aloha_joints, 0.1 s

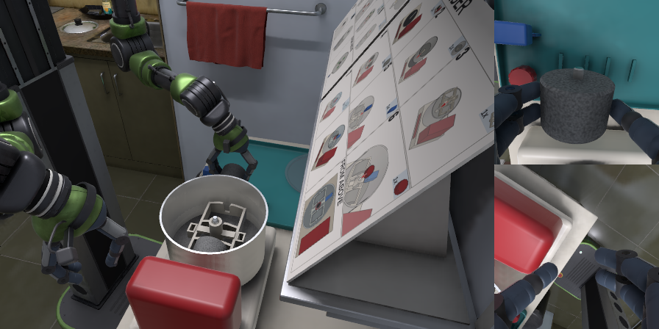R joints 38 -4 127 43 -110 118, 386 -367 1082, 0 0 -100, -71 -71 0, 35, tips 0 -27 145, 12 25 146, -12 25 146. L joints -28 -11 106 -24 -63 -141, 427 81 922, 1 0 -100, 100 10 1, 61, tips 0 38 145, 12 -40 146, -12 -40 146. Torso joints 784. Base. Camera 729 -591 1556, -28 72 -63, 93 36 0
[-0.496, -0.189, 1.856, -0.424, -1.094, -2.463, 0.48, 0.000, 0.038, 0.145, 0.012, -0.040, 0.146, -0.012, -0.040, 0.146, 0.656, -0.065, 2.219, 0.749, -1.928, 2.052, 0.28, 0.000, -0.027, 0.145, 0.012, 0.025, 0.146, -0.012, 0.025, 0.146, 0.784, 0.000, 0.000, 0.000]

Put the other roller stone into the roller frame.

[-0.545, -0.112, 1.987, -0.417, -1.313, -2.511, 0.36, 0.000, 0.007, 0.135, 0.012, -0.011, 0.140, -0.012, -0.011, 0.140, 0.656, -0.065, 2.218, 0.749, -1.927, 2.052, 0.28, 0.000, -0.026, 0.145, 0.012, 0.025, 0.146, -0.012, 0.025, 0.146, 0.784, 0.000, 0.000, 0.000]
